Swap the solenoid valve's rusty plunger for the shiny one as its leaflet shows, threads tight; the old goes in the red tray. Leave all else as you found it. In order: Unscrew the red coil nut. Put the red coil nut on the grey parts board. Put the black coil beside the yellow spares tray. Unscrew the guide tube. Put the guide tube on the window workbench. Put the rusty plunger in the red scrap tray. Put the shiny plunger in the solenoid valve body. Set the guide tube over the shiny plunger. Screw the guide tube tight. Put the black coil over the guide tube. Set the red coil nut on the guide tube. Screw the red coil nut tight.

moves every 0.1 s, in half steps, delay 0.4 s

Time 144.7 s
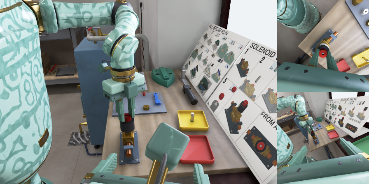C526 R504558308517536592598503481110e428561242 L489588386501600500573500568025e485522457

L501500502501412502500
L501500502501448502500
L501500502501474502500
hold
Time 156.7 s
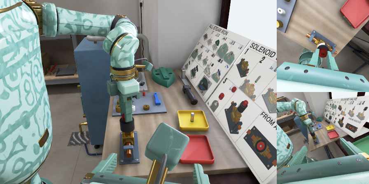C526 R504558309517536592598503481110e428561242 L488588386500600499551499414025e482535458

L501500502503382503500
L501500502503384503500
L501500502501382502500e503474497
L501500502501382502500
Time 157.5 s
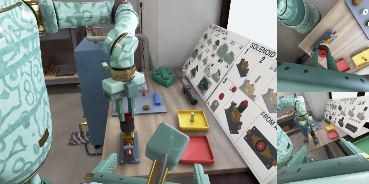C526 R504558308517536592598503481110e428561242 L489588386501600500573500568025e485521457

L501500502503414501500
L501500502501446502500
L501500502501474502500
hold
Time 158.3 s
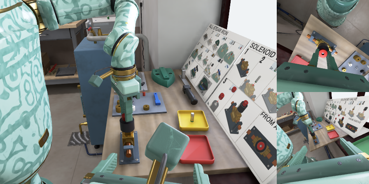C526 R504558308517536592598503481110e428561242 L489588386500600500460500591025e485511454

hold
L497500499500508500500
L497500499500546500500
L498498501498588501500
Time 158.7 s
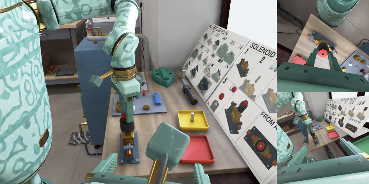C526 R504558309517536592598503481110e428561242 L489588386501600500460500592037e485511454

L500498500498608501500
L498500501500610500500e499534507
L500500500499610498500
L500500500499608498500
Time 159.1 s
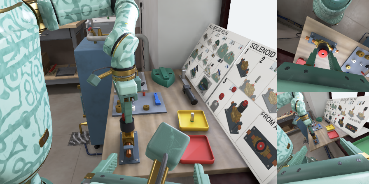C526 R504558309517536592598503481110e428561242 L489588386500600500483500598037e485512454

L498500501499612498500
L497500499500610500500
L500500500500610500500
L500498500500610500500e495532504
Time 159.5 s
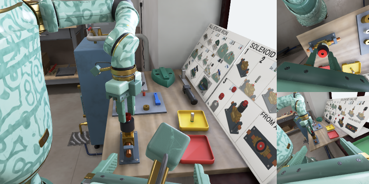C526 R504558309517536592598503481110e428561242 L489588386500600500560500580037e485519456

L498498501497610499500
L498500501497610499500
L500500500499608498500
L500500500499610498500
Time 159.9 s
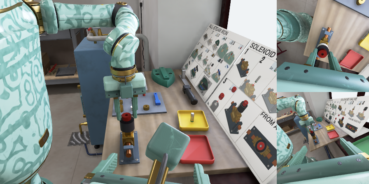C526 R504558308517536592598503481110e428561242 L489588386500600500600500509037e484524457

L500500500499610498500e495532498
L498500501499608498500
L498500501499610498500
L499498498500610500500
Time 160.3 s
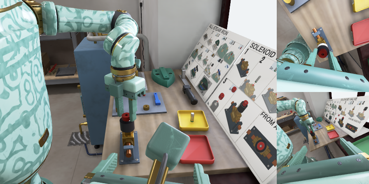C526 R504558309517536592598503481110e428561242 L489588386500600500574500432037e483530458

L499498498498610501500e491532495
L500500500497608499500
L498502501499608498500
L498500501499606498500
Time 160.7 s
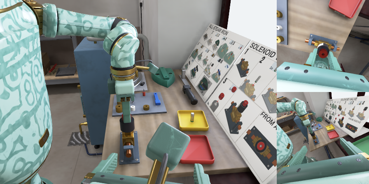C526 R504558309517536592598503481110e428561242 L489588386500600500510500401037e482537458

L498498501498580501500e494526496
L498500501500550500463
L500500500500524500500
hold
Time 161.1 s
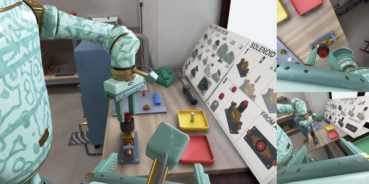C526 R504558309517536592598503481110e427561242 L489588386500600500426500432037e480543457

hold
L500498500499492498500
L500498500500454500500
L502498499500412500500
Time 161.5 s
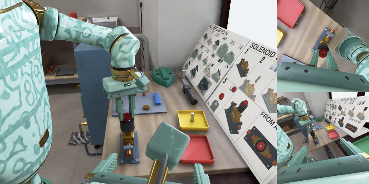C526 R504558309517536592598503481110e428561242 L489588386499600500408499460025e479547456

L502498499502394499500
L502498499503388501500e508472503
L502498499503386501500
L503498501502390499500
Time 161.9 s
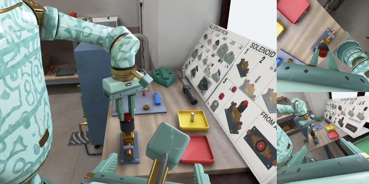C526 R504558309517536592598503481110e428561242 L489588386499600500420499440025e480546456

L503498501502390499500
L503498501503388501500
L503498501503386501500e506472499
L503498501503388501500
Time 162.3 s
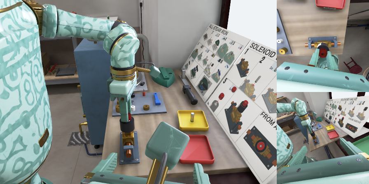C526 R504558309517536592598503481110e428561242 L488588386500600500489499401025e481539457

L503498501503386501500
L501498502503388501500
L502498504503388501500
L502498504503388503500
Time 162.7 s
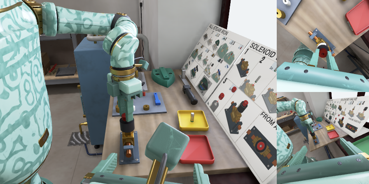C526 R504558309517536592598503481110e428561242 L488588386500600499566499425025e483533458

L501498502503388503500e505474496
L501498502501388502500
L501500502501390502500
L501500502501390502500
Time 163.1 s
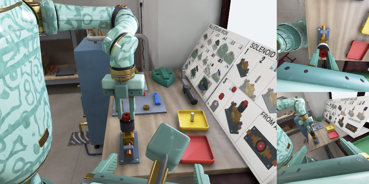C526 R504558308517536592598503481110e428561242 L489588386501600499600499498025e484526458

L499500503501388502500
L499500503501388502500
L499500503501388502500
L501500502501394502500e501476493
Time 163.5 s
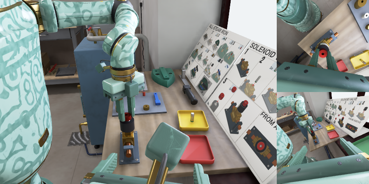C526 R504558309517536592598503481110e427561242 L489588386501600500576499565025e485520457

L500498500501418502500
L498498501501448502500
L498496501500474500500
L498494501
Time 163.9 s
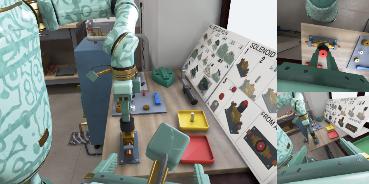C526 R504558309517536592598503481110e427561242 L489588386500600500493500600025e485513455

hold
hold
L500498500
hold
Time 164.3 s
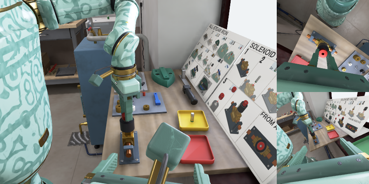C526 R504558309517536592598503481110e428561242 L489587386500600500460500591025e485510454

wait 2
L501484502500508500500
L502470510500522500500
L512476536500552500500
L519492564500582500500
L523516577500596500500
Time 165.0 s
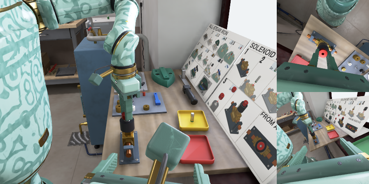C526 R504558309517536592598503481110e427561242 L489587386500600500460500592025e485510454

L523536577499598498500
L523552573499598498500
L521558569499598498500
L520564566499600498500
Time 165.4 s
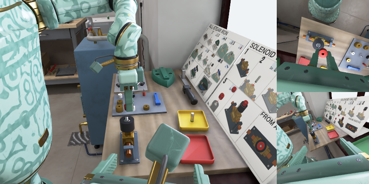C526 R504558308517536592598503481110e427561242 L491582393500600500496500600025e482510462

L517568560499600498500
L514572548501596497500
L510572539501588497500
L507558521499560498500
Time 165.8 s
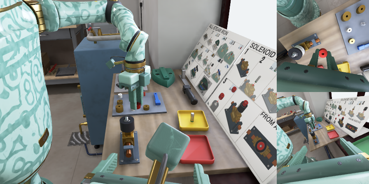C526 R504558308517536592598503481110e427561242 L496592409500600500564500577025e473522476

L501546508499534498500
L500528500499514498500
L499516498
L499506498
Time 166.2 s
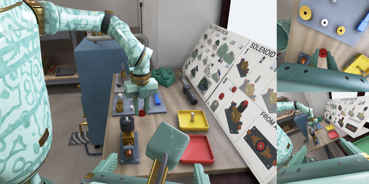C526 R504558309517536592598503481110e427561242 L500608420500600500599500517025e467533481

hold
hold
L497502499500500500515
hold
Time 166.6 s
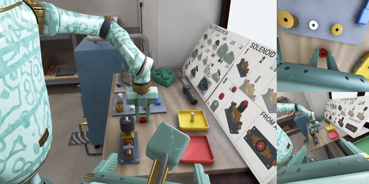C526 R504558309517536592598503481110e428561242 L500615421500600500600500501025e466537481

hold
L500498500
hold
L500498500
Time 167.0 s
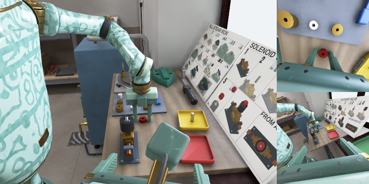C526 R504558309517536592598503481110e427561242 L500615421500600500600500501040e466538480

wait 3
L500482500500504500500
L499462498499516498504
L498444490500548489500
L498434479500580480504
L495430469500596476500
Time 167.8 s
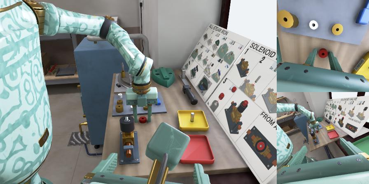C526 R504558309517536592598503481110e427561242 L500615421500600500600500501040e466538480

L490436461502598475504
L488440453504598474500
L485442445506598473503
L483448442505596472500
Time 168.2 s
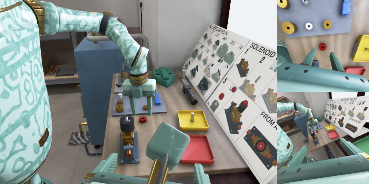C526 R504558309517536592598503481110e427561242 L500606420506600499597494475048e465533483

L481452436507596471504
L479458433508596468500
L479468431507594466504
L478486429506592465500
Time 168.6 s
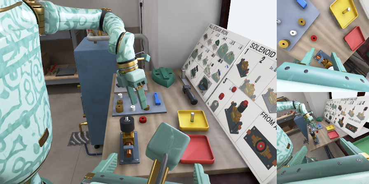C526 R504558309517536592598503481110e427561242 L497591409523597490543480412055e465530483

L479504437505582465500
L483518457503564472500
L492522482503540481500
L498514494500520491500
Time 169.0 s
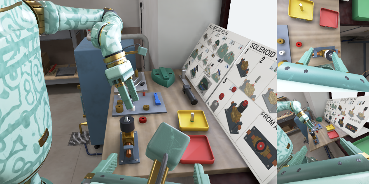C526 R504558309517536592598503481110e428561242 L493582394533591475469485406063e469530480

L498506501
hold
hold
hold
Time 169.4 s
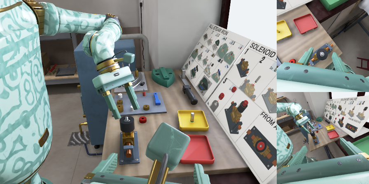C526 R504558309517536592598503481110e428561242 L490584385536585462427499431063e469536478

L500510500
L497522499499498498496
L497534499
L498538501
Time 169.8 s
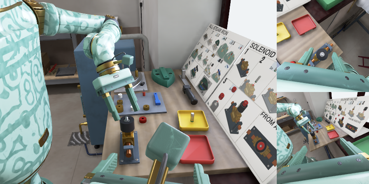C526 R504558309517536592598503481110e427561242 L490585385535585460425500433063e468537479

L498532501
L498520501
L500510500
L500504500
